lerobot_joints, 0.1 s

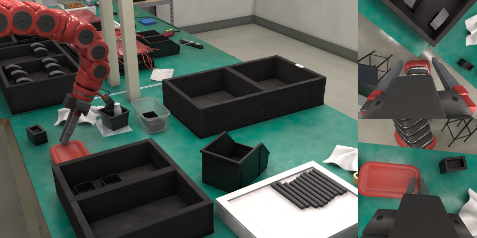R joints 35 35 1 -11 4 -31 -173, 480 -411 38, -36 36 -86, 71 71 0, 11. L joints 27 32 -33 5 6 -37 41, 618 -44 162, 0 0 -100, 0 -100 0, 80. Torso joints 596. Camera -480 -1108 675, 84 30 -46, 32 -95 -3
{"right_j1.pos": 35.0, "right_j2.pos": 34.9, "right_j3.pos": 1.1, "right_j4.pos": -10.6, "right_j5.pos": 3.6, "right_j6.pos": -30.8, "right_j7.pos": -172.9, "right_grip.pos": 14, "left_j1.pos": 27.0, "left_j2.pos": 32.1, "left_j3.pos": -32.7, "left_j4.pos": 4.7, "left_j5.pos": 6.0, "left_j6.pos": -37.1, "left_j7.pos": 40.5, "left_grip.pos": 100, "t1.pos": 596.2}

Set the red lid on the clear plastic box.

{"right_j1.pos": 35.1, "right_j2.pos": 35.7, "right_j3.pos": 1.1, "right_j4.pos": -10.9, "right_j5.pos": 3.5, "right_j6.pos": -31.0, "right_j7.pos": -172.8, "right_grip.pos": 0, "left_j1.pos": 27.0, "left_j2.pos": 32.1, "left_j3.pos": -32.8, "left_j4.pos": 4.7, "left_j5.pos": 6.0, "left_j6.pos": -37.1, "left_j7.pos": 40.5, "left_grip.pos": 100, "t1.pos": 596.1}
